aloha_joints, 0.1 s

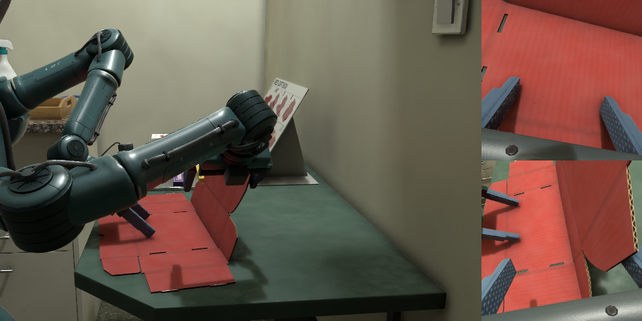R joints 82 35 -63 67 120 -89 -63, 549 -121 941, -13 73 -67, 99 15 -2, 109. L joints 118 3 -122 126 -118 78 -44, 406 26 818, 68 10 -72, 15 -99 0, 91. Torso joints 244. Base. Camera 467 -985 1185, 13 96 -23, 99 -13 1
[2.068, 0.061, -2.131, 2.192, -2.066, 1.363, -0.764, 0.83, 1.434, 0.607, -1.093, 1.164, 2.086, -1.558, -1.101, 1.00, 0.244, 0.000, 0.000, 0.000]

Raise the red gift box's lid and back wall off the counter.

[2.104, 0.164, -2.081, 2.161, -1.913, 1.278, -0.948, 0.83, 1.434, 0.687, -1.086, 1.197, 2.058, -1.615, -1.133, 0.89, 0.243, 0.000, 0.000, 0.000]
